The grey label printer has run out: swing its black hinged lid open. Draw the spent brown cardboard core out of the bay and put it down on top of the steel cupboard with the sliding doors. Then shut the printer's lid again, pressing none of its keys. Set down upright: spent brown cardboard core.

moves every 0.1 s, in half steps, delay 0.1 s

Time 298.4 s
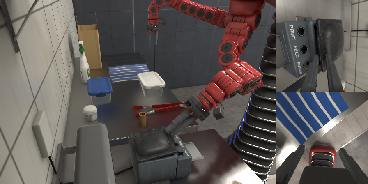C528 R522599599500600499552500585080e572533600 L520618381426565483437424485015e605592425

L504524502
L501522502500500500500
L501522502
hold
hold
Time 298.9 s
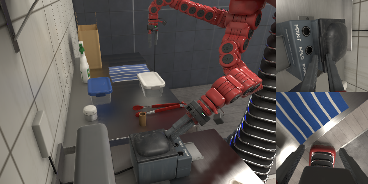C528 R522599599500600499552500585080e572533599 L521620381424563482439422486017e606595426

L503504500
L506494501
L515484503
L526470505
L536450505498500501500
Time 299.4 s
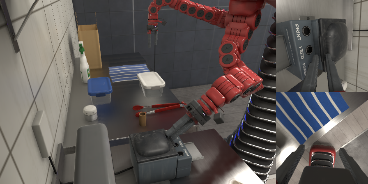C528 R521600599501600500553500585080e572533599 L522619381425564482438423485015e607593426

L540438502499500506500
L535440496
L528450494501500504500
L516466495
hold
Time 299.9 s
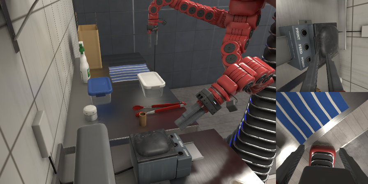C528 R522599599500600499553500585080e572533600 L528607381424562482440421486015e613588424

hold
hold
L507484502498500501540
L512466503498500501540
L518444504500500500540
L522432506501500502540
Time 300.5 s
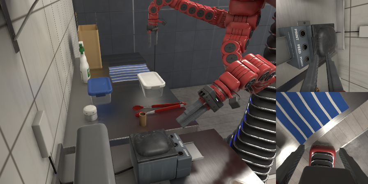C528 R522599599500600499552500585080e572533599 L529604381423561481440421486023e615585423

L525428506500502500540
L524432504500502500535
L518440504
L515454503
L511470504501500502500
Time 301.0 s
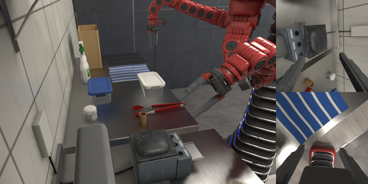C528 R522599599500600499553500585080e572533600 L533590382423562482440421486080e617576420

hold
hold
hold
hold
hold
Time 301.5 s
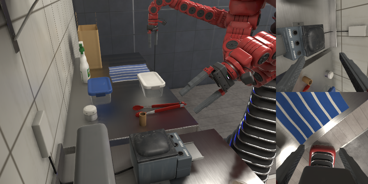C528 R522599599500600499552500585080e572533599 L534587382423561482440421486080e617575420

hold
hold
hold
hold
hold
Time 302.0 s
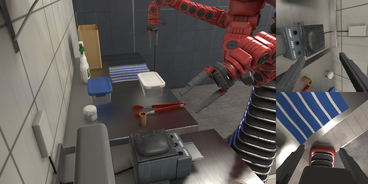C528 R522599599500600499552500585080e572533599 L534587382423561482440421486080e617575420

done
